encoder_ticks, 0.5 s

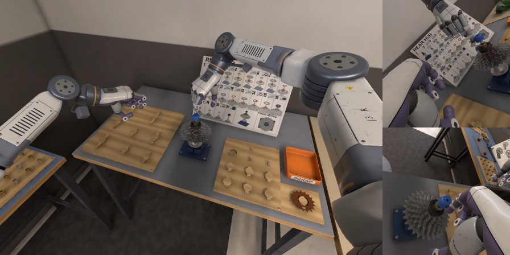R joints 97 34 -105 52 139 -88 -96, 623 -227 190, 0 0 -100, -35 94 0, 45, tips 15 4 124, 13 86 125, 7 43 74, -10 41 66, -21 40 59. L joints 70 26 -61 70 108 -55 -48, 660 14 197, 10 -40 -91, -23 88 -41, 16, tips 17 -25 106, 17 -69 108, 6 -43 74, -10 -40 66, -21 -39 60. Torso joints 701. Base. Head -17 43. Camera 130 -23 592, 70 -21 -69, -29 -96 0
3157,2430,850,2644,3628,1049,960,45,15,4,124,13,86,125,7,43,74,-10,41,66,-21,40,59,2845,2349,1350,2847,3279,1426,1499,16,17,-25,106,17,-69,108,6,-43,74,-10,-40,66,-21,-39,60,701,0,0,2048,1854,2540

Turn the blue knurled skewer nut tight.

3176,2497,835,2756,3624,1083,986,46,15,4,124,15,88,126,7,44,74,-10,41,66,-22,40,58,2844,2349,1350,2846,3279,1426,1498,16,17,-25,106,17,-69,107,6,-43,74,-10,-40,66,-21,-39,59,702,0,0,2048,1856,2540
